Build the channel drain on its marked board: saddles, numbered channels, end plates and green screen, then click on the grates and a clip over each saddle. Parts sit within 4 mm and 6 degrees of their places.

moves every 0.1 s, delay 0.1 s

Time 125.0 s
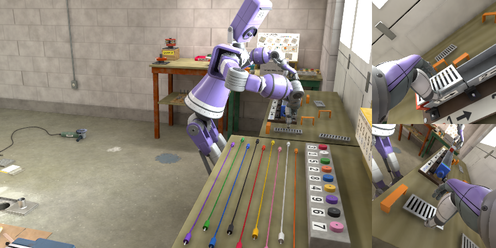C518 R631641691500600500528500596067t515506625i524588625m507588625r490540566e557578654 L678626860500600500404500529047t515486624i523423625m506423625r490457556e589587901

hold
hold
R500508501 L499503500
R500516501 L498505500
R500519500 L498508500
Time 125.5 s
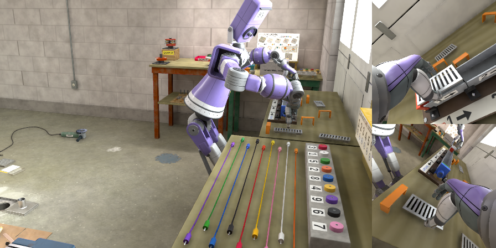C518 R631643691500600500528500596067t515506625i524588625m507588625r490540566e558579654 L678627860500600500404500529047t515486624i523423625m506423625r490457556e589587901

R500517500t500503500i500496500m499497500 L499509500
R500512500t500505500i500494500m499495500 L500510500
R500507500t500505500 L500510500
Rt500504500i500495500m500495500 L500509500
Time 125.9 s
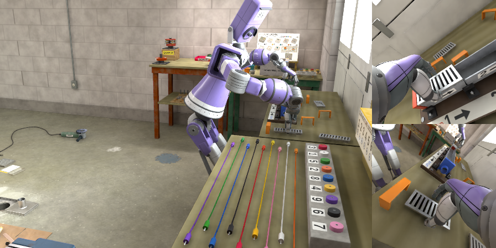C518 R631649691500600500528500596060t515509625i524583625m506584625r490540566e559581655 L678630860500600500404500529047t515486624i523423625m506423625r490457556e588587901

R500501500t500504500i500495500m500495500 L500511500
Rt500504500i500495500m500495500 L500513500
Rt500504500i500495500m500495500 L500515501e500504499
Rt500499500i500501500m500495500
